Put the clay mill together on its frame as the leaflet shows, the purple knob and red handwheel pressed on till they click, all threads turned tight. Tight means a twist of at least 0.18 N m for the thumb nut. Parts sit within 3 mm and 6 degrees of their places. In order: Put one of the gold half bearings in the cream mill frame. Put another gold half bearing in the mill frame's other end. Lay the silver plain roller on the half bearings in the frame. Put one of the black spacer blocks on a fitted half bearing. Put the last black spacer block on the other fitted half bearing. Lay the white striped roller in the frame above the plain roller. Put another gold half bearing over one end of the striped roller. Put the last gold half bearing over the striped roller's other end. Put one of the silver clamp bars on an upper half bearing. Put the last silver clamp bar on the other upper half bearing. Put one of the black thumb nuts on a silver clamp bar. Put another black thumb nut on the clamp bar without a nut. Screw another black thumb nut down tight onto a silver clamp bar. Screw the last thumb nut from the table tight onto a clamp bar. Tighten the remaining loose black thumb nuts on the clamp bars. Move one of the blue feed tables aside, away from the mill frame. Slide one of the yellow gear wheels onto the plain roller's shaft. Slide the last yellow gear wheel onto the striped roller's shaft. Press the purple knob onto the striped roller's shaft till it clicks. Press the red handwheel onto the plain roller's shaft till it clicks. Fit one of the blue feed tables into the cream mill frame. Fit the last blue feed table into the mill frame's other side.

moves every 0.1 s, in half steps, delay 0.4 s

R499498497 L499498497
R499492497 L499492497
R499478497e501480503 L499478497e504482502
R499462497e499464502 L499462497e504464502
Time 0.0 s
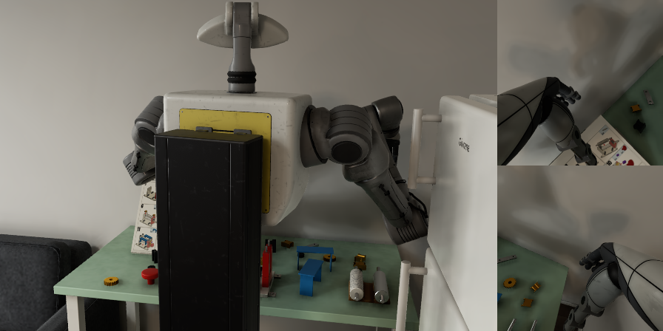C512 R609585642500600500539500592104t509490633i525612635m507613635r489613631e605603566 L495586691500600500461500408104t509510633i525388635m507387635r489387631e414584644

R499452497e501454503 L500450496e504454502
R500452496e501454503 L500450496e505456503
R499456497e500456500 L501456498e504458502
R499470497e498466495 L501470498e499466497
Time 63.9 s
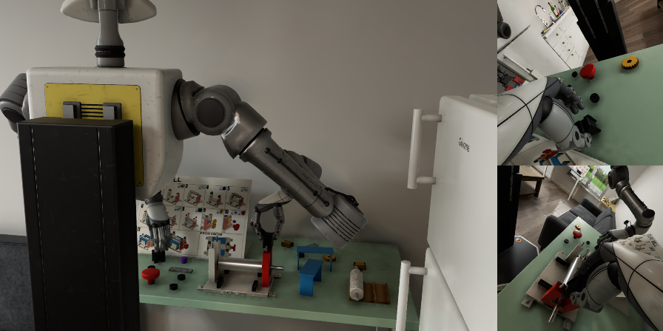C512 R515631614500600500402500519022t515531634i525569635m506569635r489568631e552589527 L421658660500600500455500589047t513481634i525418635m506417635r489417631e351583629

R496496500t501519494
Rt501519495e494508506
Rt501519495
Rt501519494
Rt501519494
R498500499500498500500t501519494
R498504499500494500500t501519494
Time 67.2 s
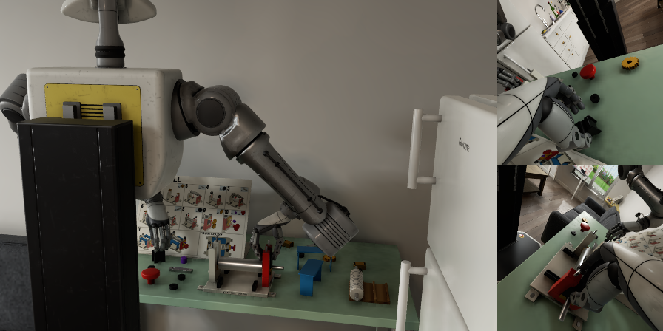C512 R515648614500600500401500516022t515531634i525569635m506569634r488568631e547594527 L421657660500600500455500589047t513481634i525418635m506417635r489417631e350583629

Rt500519494 L498510499t501496500i500504500m500505500r500505500
Rt500519494 L498522499t501493500i500508500m500508500r500508500
Rt500519494 L500524500t502490500i500510500m500510500r500510500
Rt500519494 L500520500t502490500i500510500
Rt500519494 L498510499i500504500m500505500r500505500
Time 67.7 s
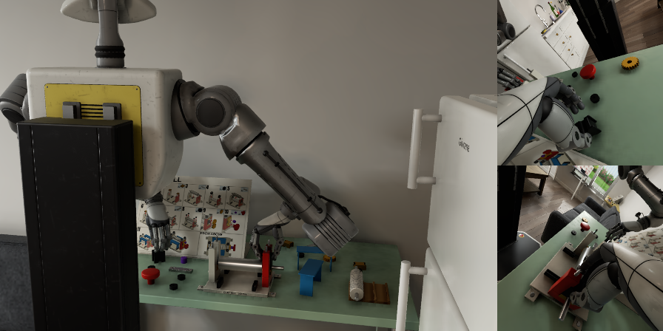C512 R515648614500600500401500516022t515531634i525569635m506569634r488568631e547594527 L421658660500600500455500589047t513481634i525418635m506418635r489417631e350584629

Rt500519494 Lt500502500m500504500r500504500
Rt500519494 Lt500496499i500503499m500502499r500505500
Rt500519494r501498500 Lt501488497i499507498m500503499
Rt499519494 Lt502480494i499510497m500503498r500503499
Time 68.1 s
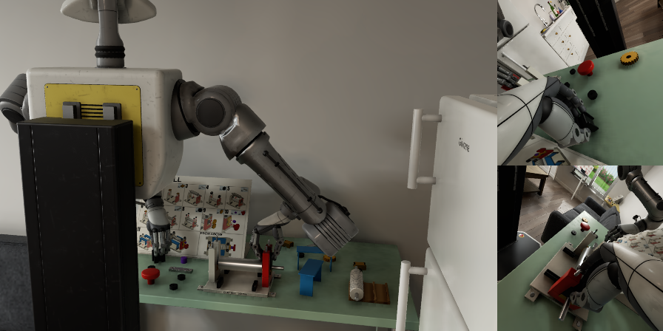C512 R515648614500600500401500516022t515531634i525569635m506569634r488568631e547594527 L421662661500600500455500589026t515471634i525429635m506428635r489428631e353585629

Rt499519494 Lt501482494r500503499
Rt499519494r500497499 Lt501481494i499511497m500505498
Rt499519494 Lt501482495
Rt499515496i499492498m500495499 L499496497t501482495
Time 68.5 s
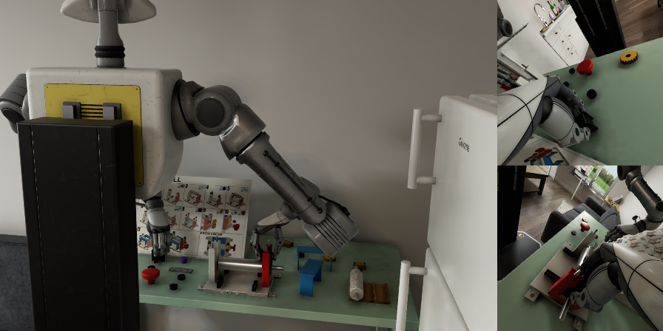C512 R515648614500600500401500516022t515531634i525569635m506569634r489569631e547594527 L421663660500600500455500589023t515470634i525431635m506430635r489431632e353585628

Rt500506498i499497499m500498499r500499500 L500480496t501482495
Rt500499500i500501500m500501500r500501500 L504462488500498500500t501482495
R497496496 L518450471500488500500t501482495
R497494496i500501500m500501500r500501500 L531444451500478500500t501482495
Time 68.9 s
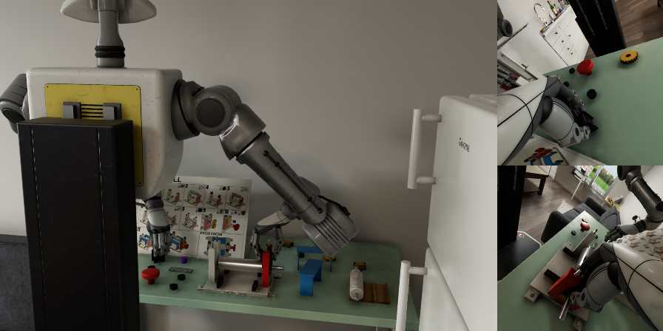C512 R515648614500600500401500516022t515531634i525569635m506569634r489568631e547594527 L421663661500600500455500589022t515469633i525431635m507430635r489431632e353585628

R498484499t500499500i500501500m500501500r500502500 L541444436500474500500t501482495
R498472499t500498500i500503500m500503500r500503500 L545444429499470497500t501482495
R499458497t499494500i500507500m500506500r500508500 L546446427499470497500t501482495
R501448498t499492500i500510500m500509500r500511500e512488507 L547446430498470499500t501482495
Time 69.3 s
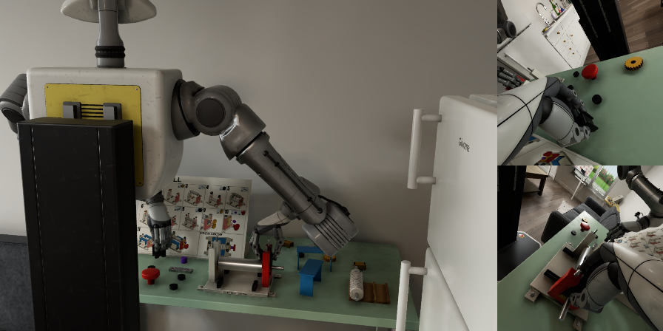C512 R515647614500600500401500516025t515529634i525570635m506570635r489569632e547594527 L423656658500600500452499587022t515469634i525431635m507431635r489431632e349585628

R522440496t498490500i500511500m500511500r500512500e520480506 L550446429498468499500t501482495m500504499
R547438493i500508500m500509501r500508500 L551446430498468499500t501482495
R574460490 L558452438501468498500t501482495r500504499
R593490488500502500500m500502500 L568458450501466498500t501482495
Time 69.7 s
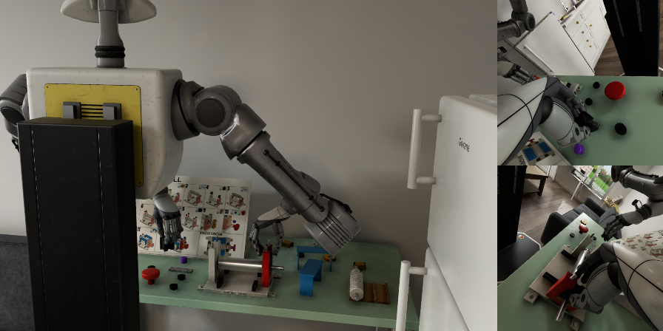C512 R515642614500600500401500516032t515526634i525574635m506574635r489574632e549592527 L433644644500600501434499575022t515469634i525431635m507431635r489431632e343588623

R602506487 L576466464498466499500t501482495
R602510487500502500500 L581472476498466499500t501482495
R600516488500504500500 L583478481501466498500t501482495
R595524488 L580480482501466498500t501482495
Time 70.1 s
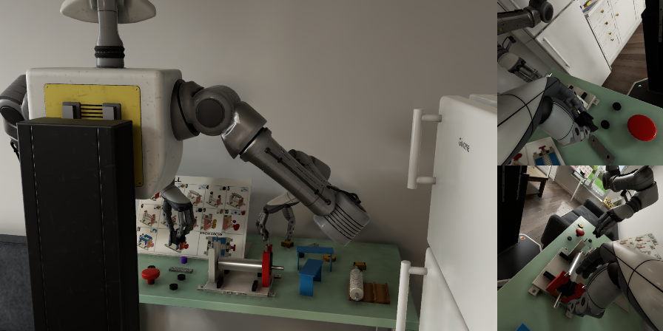C512 R525631613500600500401500516052t513517634i525585635m506585636r489586632e554586526 L445633630499600501418499557022t515469634i525431635m507431635r489431632e344593619

R592534486499502497500 L565490485501472498500t501482495
R589542487 L545504488501480498500t501481495e541508488
R586548487499502497500 L523518492501490498500t501481495e512496502
R585548489 L505526498t501482494e499494506
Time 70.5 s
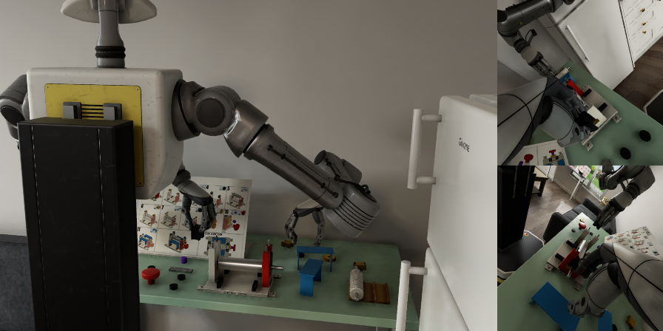C512 R547634611499600500402499518053t513516634i525586635m506586635r489586632e559581524 L462627624499600500406499534022t515469634i525431635m507431635r489431632e358598616

R583552490501502498500 L497518501t501482494
R575556491 Lt501482494
R552556492 L496500498t501482495
R525552495 Lt501482495
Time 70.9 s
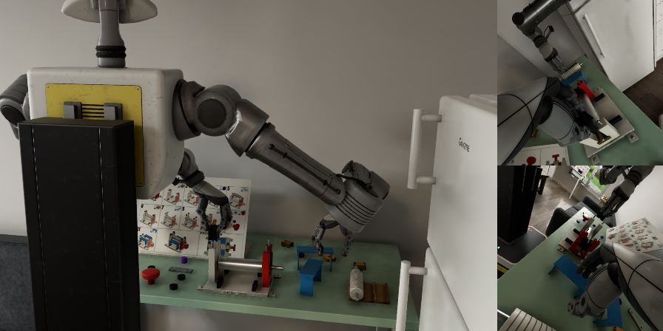C512 R570644608499600500402499520053t513516634i525586635m506586635r489586632e560579531 L474628621500600500402500519022t515469634i525431635m507431635r489431632e366599614

R505544498 Lt501482495
R498532499 Lt501482495
R496516498 Lt501482494
R496504498499500497500 Lt501482494
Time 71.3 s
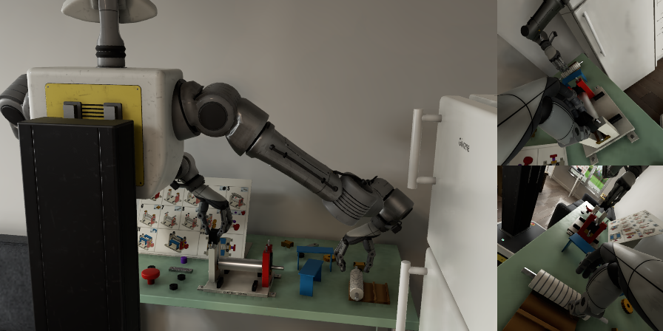C512 R584656606498600500402498521053t513516634i525586635m506586635r489586632e559580542 L474630622500600500402500519022t515469634i525431635m507431635r489431632e365600614

Lt501482494
Lt501482495
Lt501482495
L498500499t501482495
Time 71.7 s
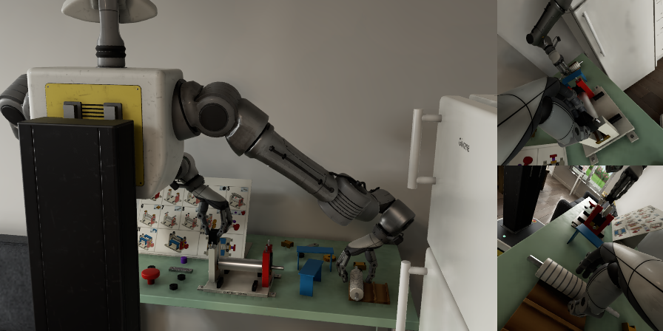C512 R584662606499600500402499521053t513516634i525586635m506586635r489586632e557581544 L474630622500600500402500520022t515469634i525431635m507431635r489431632e365600614

L499502502501502498500t501482495
L500504500t501482495
L498504499t501482495
L496504498t501482495
L496506498t501482494
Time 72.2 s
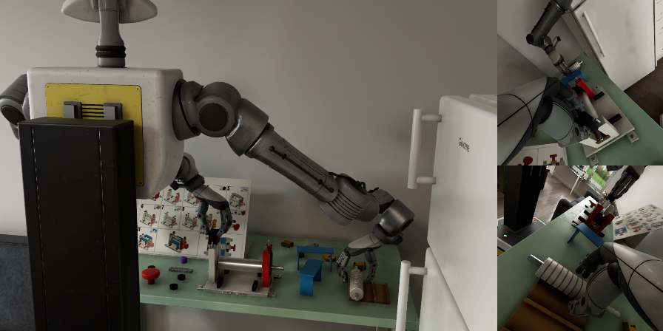C512 R585663606500600500402500521053t513516634i525586635m506586635r489586632e557581544 L474631622500600500402500519022t515469634i525431635m507431635r489431632e365600614

L496506498t500482494
L496506498t500482495
Lt500482495
L498500499t500482495r500504498
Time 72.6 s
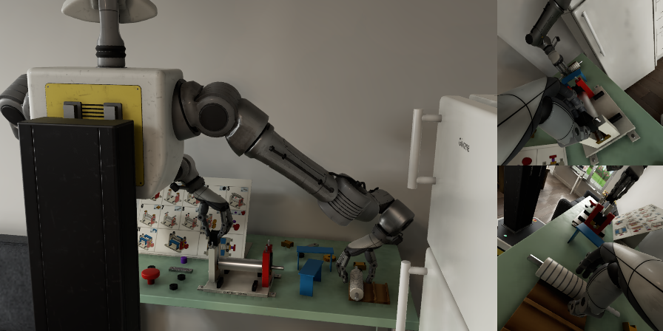C512 R585663606500600500402500521053t513516634i525586635m506586635r489586632e557581544 L474632622501600500402501520022t515469634i525431635m507431635r489431632e365600614

Lt500482495
Lt500481494
Lt500481494r500503499
L497508496t500481494
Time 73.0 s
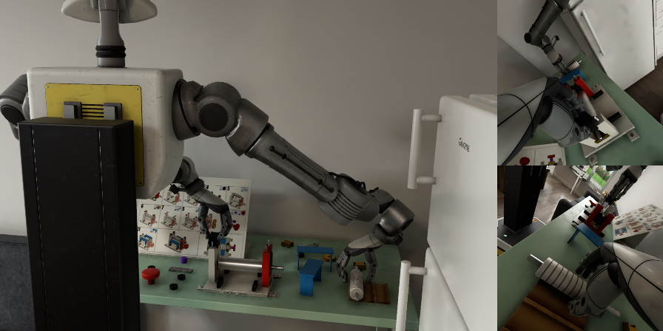C512 R585663606500600500402500521053t513516634i525586635m506586635r489586632e557581544 L474633622501600500402501520022t515469634i525431635m507431635r489431632e365600613

L497520496t500481494
L498532499t500482494
L498538499t500482495
L496536498t500482495
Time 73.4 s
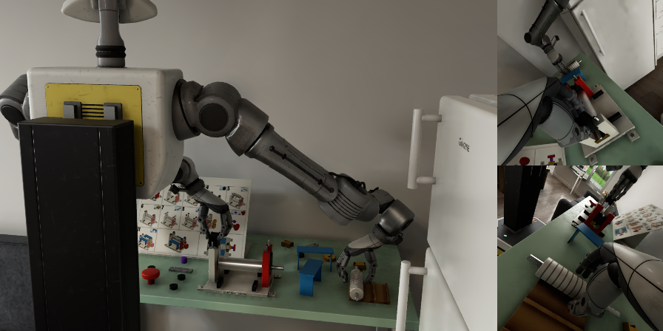C512 R585663606500600500402500521053t513516634i525586635m506586635r489586632e557581544 L474633622501600500402501520022t515469634i525431635m507431635r489432631e365600613

L497530496t500482495
L498522499t500481494
L498516499499502497500t500481494
L496512498t500481494
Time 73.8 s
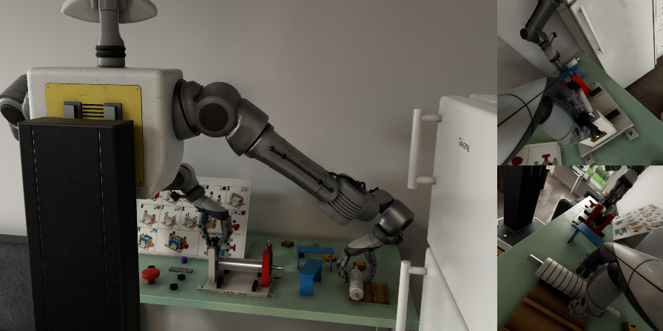C512 R585663606500600500402500521053t513516634i525586635m506586635r489586632e557581544 L474641622500600500402500520022t515469634i525431635m507431635r489431631e365602611

L496508498500500500500t500482494
L499504497t500482494
L499500497t500482495
Lt500482495
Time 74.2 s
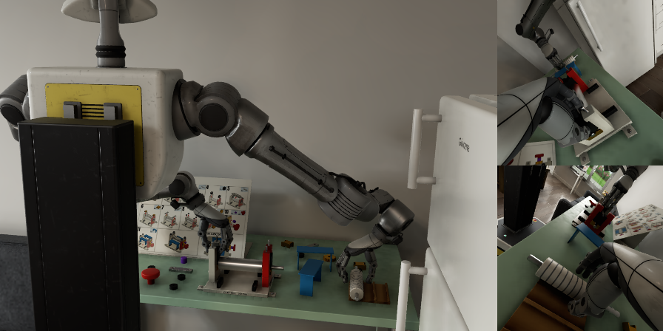C512 R585663606500600500402500521053t513516634i525586635m506586635r489586632e557581544 L474646622501600500402501521022t515469634i525431635m507431635r489431631e364603610

Lt500482495
R496498498t500502500i500498500m500499500r500498500 Lt500481494
R495504497t501505500i500495500m500495500r500495500 Lt500481494
R496510495t501508500i500492500m500492500r500492500 Lt500481494
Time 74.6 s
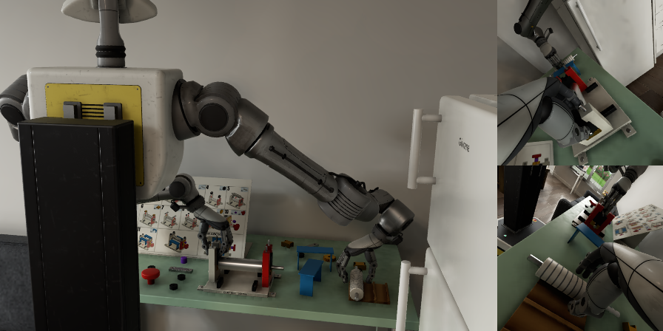C512 R585663606500600500402500521053t513516634i525586635m506586635r489586632e557581544 L474647622501600500402501521022t515469634i525431635m507431635r489431631e365603609

R497510496501500498500t502510500i500490500m500490500r500490500 Lt500481495
R496508498t502511500i500490500m500490500r500489500 Lt500482495
R495504497t500504499i500497499m500499499r500498499 Lt500482495
R497502496t502521494i499490497m500497498r500496499 Lt500481494
Rt504537487i498482494m500493497r500494498 Lt500481494
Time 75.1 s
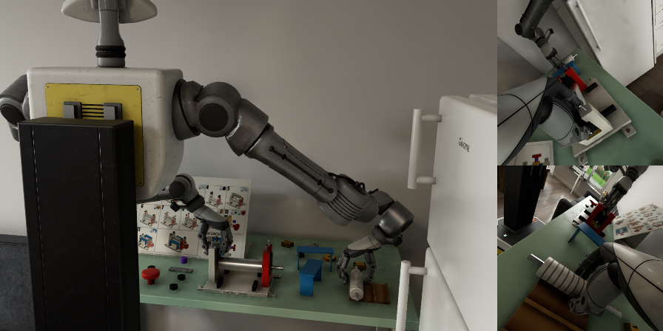C512 R584664606500600500402500521041t514522634i525579636m506579635r489579632e557582545 L474647622501600500402501521022t515469634i525431635m507431635r489431631e365603609

Rt505542483i498478493m500489497r500494499 Lt500481494
R495496497t505542483i497475492m500487496r500493498 Lt500485496i499508498m499503499r500502499
R493480496500502500500t505541483 Lt500494499i500503499m500501500r500501500
R489456499500504500500t505541483 Lt500501500i500499500m501500500r500499500
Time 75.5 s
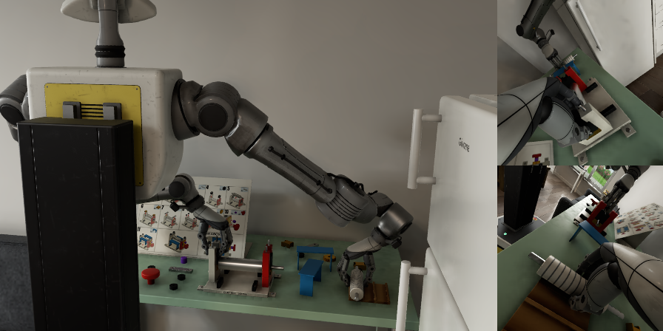C512 R584665606501600500402500521035t514525634i525576635m506576635r489576631e556582545 L474647622501600500402501521022t515469634i525431635m507431635r489431631e365603609

R476430503500512500500t505542483 L496496498m500499500
R458414502500520500500t505541483r500494499 L496494498i500499500m500499500r500499500
R446406503502524501500t505542482 L497484496t500500499i500499500m500499500r500499500
R442404507501528503500t504542482 L497472496t500502500i500497500m500497500r500497500
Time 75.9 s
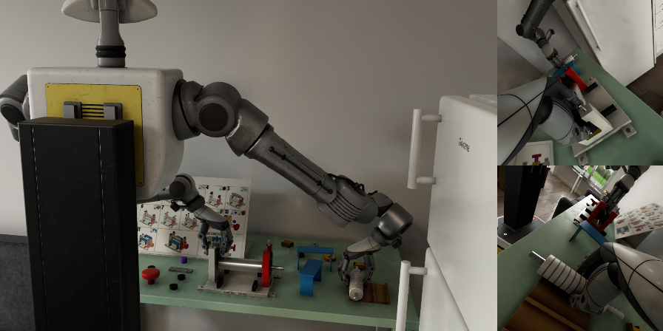C512 R584665606500600500402500521033t515526634i524575635m506576635r489575631e557582543 L474647622501600500402501521023t515470634i525431635m506430635r489431631e365603609

R439406508501530503500t504542482 L496460498t499506500i500494500m500493500r500492500
R439408508501530503500t504541483 L495450502t499507500i500493500m500492500r500491500
R440408506501530503500t504541483 L476440503t499505500i500495500
R442406507501530503500t504541483e500492466 L450438505i500497500
